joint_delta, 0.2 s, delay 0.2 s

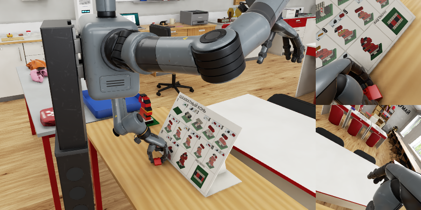R joints 61 85 -34 105 -100 80 -144, 553 -243 533, 1 0 -100, 100 0 1, 96, tips 17 -13 122, 29 106 123, 6 107 125, -18 107 121. L joints 10 40 -96 109 -32 -72 104, 242 36 20, -1 0 -100, -100 9 1, 28, tips 17 -22 124, 25 -67 125, 6 -66 125, -13 -40 67. Torso joints 769. Base. Camera -75 -977 760, 27 87 -40, 96 -30 0

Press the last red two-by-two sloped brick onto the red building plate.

R501500500501500501501500 L490538501564491479484483t503467489i499516495m500515494r500500495 B500500500
